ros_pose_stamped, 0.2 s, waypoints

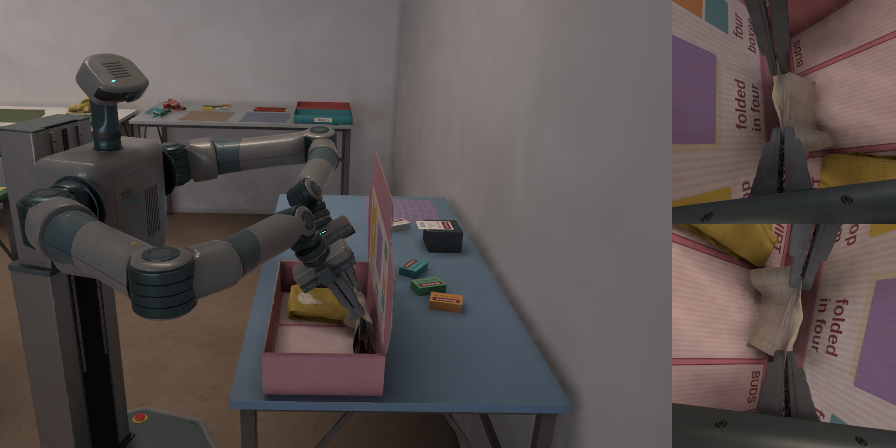R 685 -41 117, 48 29 -83, 79 26 55, 3. L 655 62 120, 61 -31 -73, -80 -26 -55, 3. Base. Camera 942 -1189 752, -25 91 -34, 96 27 3
right_pose: {position: {x: 0.6852, y: -0.0406, z: 0.1169}, orientation: {x: 0.545, y: 0.786, z: 0.267, w: 0.121}}
right_gripper: {position: 0.0029}
left_pose: {position: {x: 0.6551, y: 0.0619, z: 0.1203}, orientation: {x: -0.710, y: 0.601, z: -0.356, w: 0.083}}
left_gripper: {position: 0.0033}
base: {forward: 0.0000, left: 0.0000, turn_left: 0.000}

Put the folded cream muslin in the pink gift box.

right_pose: {position: {x: 0.6711, y: -0.0455, z: 0.1048}, orientation: {x: 0.550, y: 0.791, z: 0.248, w: 0.107}}
right_gripper: {position: 0.0023}
left_pose: {position: {x: 0.6406, y: 0.0577, z: 0.1077}, orientation: {x: -0.718, y: 0.601, z: -0.345, w: 0.066}}
left_gripper: {position: 0.0021}
base: {forward: -0.0001, left: 0.0002, turn_left: 0.000}
